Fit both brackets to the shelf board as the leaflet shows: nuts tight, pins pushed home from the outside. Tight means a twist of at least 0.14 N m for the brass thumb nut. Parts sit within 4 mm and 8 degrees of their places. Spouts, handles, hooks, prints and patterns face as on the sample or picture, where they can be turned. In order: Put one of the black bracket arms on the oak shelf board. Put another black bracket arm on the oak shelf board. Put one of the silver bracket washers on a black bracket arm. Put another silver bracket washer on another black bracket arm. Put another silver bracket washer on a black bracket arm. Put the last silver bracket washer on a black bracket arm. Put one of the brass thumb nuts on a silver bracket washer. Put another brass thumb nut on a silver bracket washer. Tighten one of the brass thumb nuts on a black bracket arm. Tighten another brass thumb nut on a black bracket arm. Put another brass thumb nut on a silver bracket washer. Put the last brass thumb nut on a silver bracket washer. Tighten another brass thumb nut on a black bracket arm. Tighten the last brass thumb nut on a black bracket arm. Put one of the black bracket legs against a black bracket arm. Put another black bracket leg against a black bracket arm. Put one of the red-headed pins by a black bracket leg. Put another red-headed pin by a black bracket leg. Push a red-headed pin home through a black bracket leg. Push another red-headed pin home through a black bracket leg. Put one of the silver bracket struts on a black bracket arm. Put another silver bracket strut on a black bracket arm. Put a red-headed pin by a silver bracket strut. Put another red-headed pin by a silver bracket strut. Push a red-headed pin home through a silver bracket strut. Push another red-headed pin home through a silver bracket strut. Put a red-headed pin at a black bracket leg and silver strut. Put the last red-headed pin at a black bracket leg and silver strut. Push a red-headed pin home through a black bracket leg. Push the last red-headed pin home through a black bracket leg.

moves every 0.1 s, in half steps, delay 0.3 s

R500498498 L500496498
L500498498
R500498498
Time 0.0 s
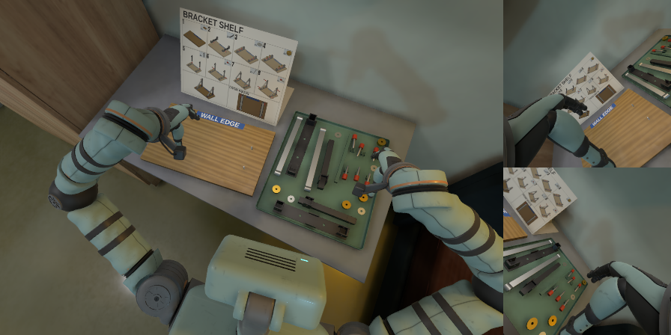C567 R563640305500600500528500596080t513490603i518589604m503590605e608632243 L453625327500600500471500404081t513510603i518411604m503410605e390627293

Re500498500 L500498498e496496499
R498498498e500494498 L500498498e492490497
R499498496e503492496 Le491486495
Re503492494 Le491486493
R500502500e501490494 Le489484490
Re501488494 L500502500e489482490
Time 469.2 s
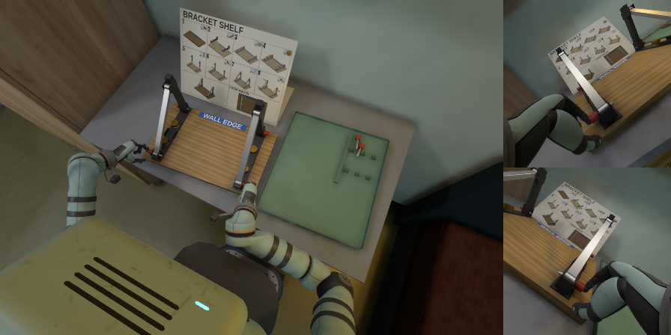C567 R484694312487593534540473588012t513521604i512557605m506536562e542679240 L393694348533594513462525411013t513478604i512443606m506463562e368679252

R529442468 L460440496i499498500e458466508
R522446473 L466444495e463468506
R515458480 L476456496e473474504
R510472485 L484470498e483482503
R507484491 L492484497i500499500e492492501
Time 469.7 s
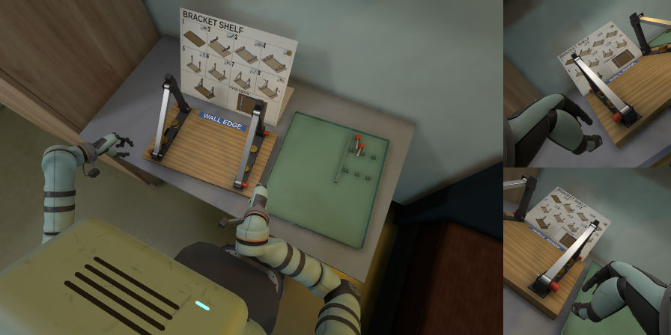C567 R492682306487593534539473588012t513521604i513557605m506536562e546679235 L382682348532594513463525411012t513478604i513444606m506463562e359672254

R503492494 L496490497e498498502
hold
R500496498
hold
hold
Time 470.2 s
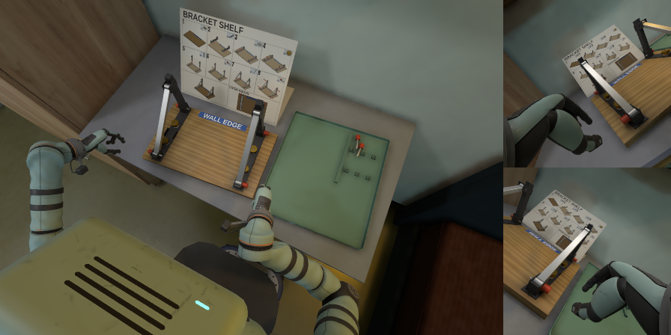C567 R494677304488593534539473588012t513521604i513557605m506536562e545680234 L379677348532594513463525411013t513478604i513443606m506463562e355668255

hold
R500496498 L501494496
Re493510505 Le496502501
Re486524510 Le491506503
R502496498e477538515 Le487510504
R502494498e469546519 Le485512506
Re460552522 Le485512508
R500496498502500498500e452554523 Le485514508
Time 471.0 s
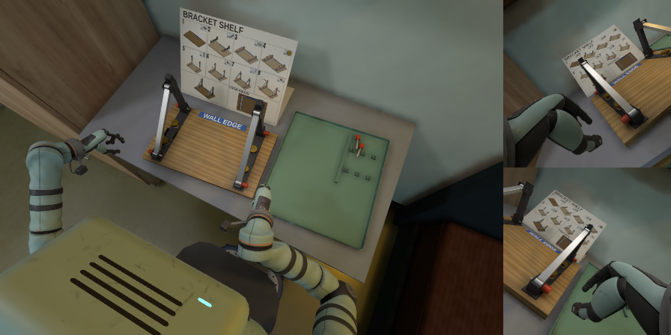C567 R494677304488593534539474588012t513521604i513557605m506536562e544683235 L379677348532594513463525411013t513478604i513443606m506463562e354669255

Re448552522 Le487512508
Re448548522 Le487512506
Re450540521 Le491510507
R501498496e459530516 L502496498e493510505
Re472520510 L502498498e495506503
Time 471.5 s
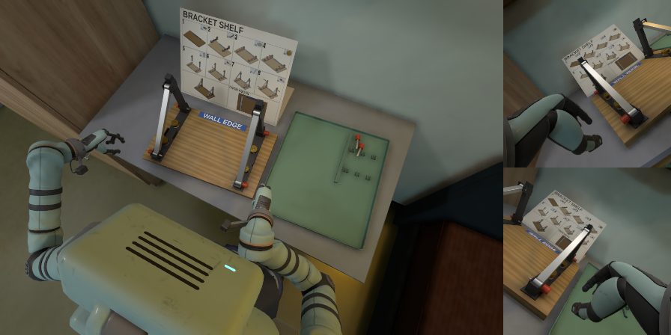C567 R494677304488593534539473588012t513521604i513557605m506536562e533696240 L379677348532594512462525411013t513478604i513443606m506463562e350672257

Le498504502
hold
hold
hold
R500500498e525492510
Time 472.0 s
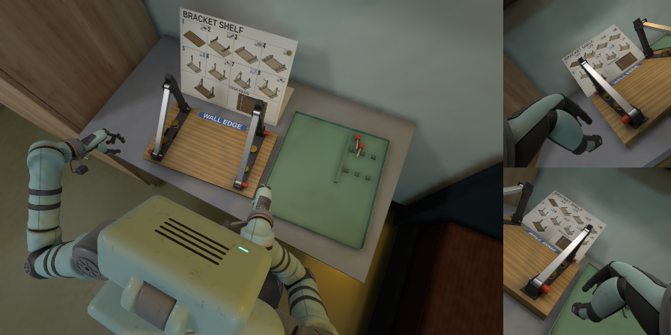C567 R494677304488593534539473588012t513521604i513557605m506536562e523704244 L379677348532594513462525411013t513478604i513443606m506463562e348674258

Re547482523
Re556476531
Re556472533
R500498498
hold
